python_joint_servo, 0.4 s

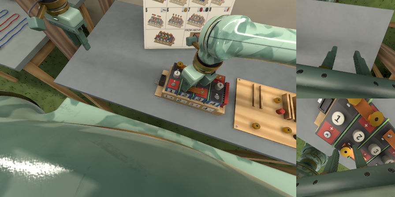R joints 91 25 -93 118 117 -106 -105, 367 -59 113, 0 1 -100, 79 -61 0, 34. L joints 91 80 -80 124 129 -115 74, 373 368 174, 0 0 -100, 13 99 0, 42. Torso joints 344. Base. Head 19 68. Camera 118 19 497, 36 12 -92, 32 -95 0
right.servo_j([1.587, 0.445, -1.619, 2.066, 2.034, -1.851, -1.839])
right.gripper.move(0.034)
left.servo_j([1.585, 1.398, -1.402, 2.157, 2.259, -2.009, 1.290])
left.gripper.move(0.042)
torso.move(0.344)
base.move(0.000, 0.000, 0.000)
head.move(0.329, 1.179)

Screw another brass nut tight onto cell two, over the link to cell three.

right.servo_j([1.552, 0.443, -1.582, 2.058, 2.045, -1.900, -2.129])
right.gripper.move(0.000)
